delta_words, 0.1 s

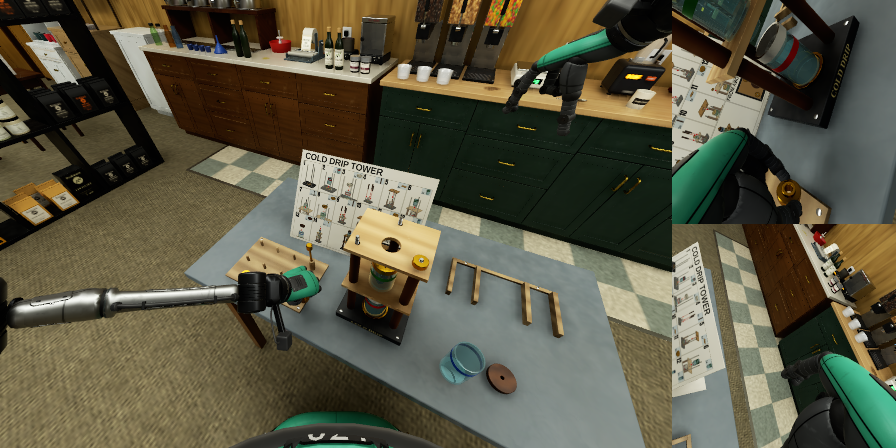R 370 180 455, 12 99 3, -32 1 95, 95, tips 15 -9 124, 24 102 126, 6 102 126, -10 40 66, -21 39 60. L -84 593 306, -14 96 24, -86 0 -50, 11, tips 15 -29 124, 15 -65 125, 7 -45 63, -10 -43 57, -22 -42 51. Base. Head 0 43. Camera 1389, 0 72 70, 100 0 0

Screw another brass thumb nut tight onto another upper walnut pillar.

R right 0 open 1t500500500i500500499m500500500r500501499l500500500 L left 7 up 2 away 3 tipaway 8 tipleft 5 close 11t501490497i501511497m500500501r500500500l500500500 B500500500 E499499
